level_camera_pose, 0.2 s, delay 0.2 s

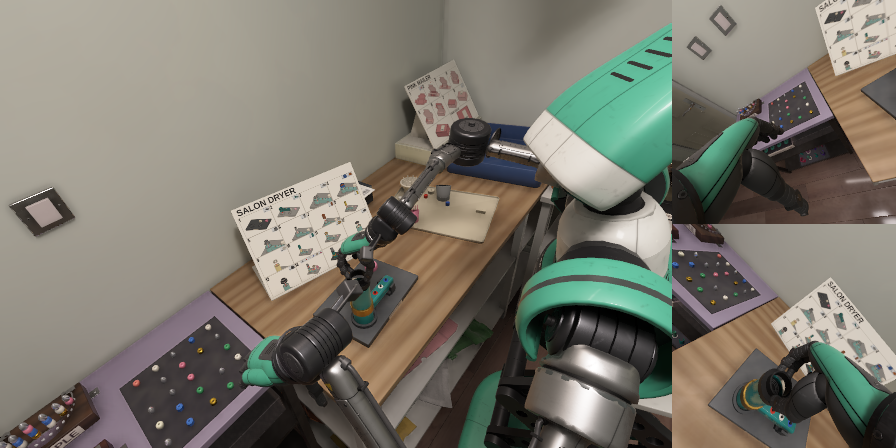R -35 614 609, 0 100 -1, -85 0 52, 33, tips 15 23 124, 24 72 125, 5 71 125, -10 42 56, -22 41 51. L -150 521 294, 0 100 0, 85 0 -52, 96, tips 15 12 123, 21 -106 124, 4 -106 125, -13 -107 122, -28 -104 102. Base. Camera 799, -9 59 80, 99 15 0
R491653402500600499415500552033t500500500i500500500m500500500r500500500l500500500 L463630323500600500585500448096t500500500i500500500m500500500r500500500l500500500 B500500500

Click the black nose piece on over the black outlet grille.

R491654402500600498415501553018t503535486i498481495m500481493r499500501l501499501
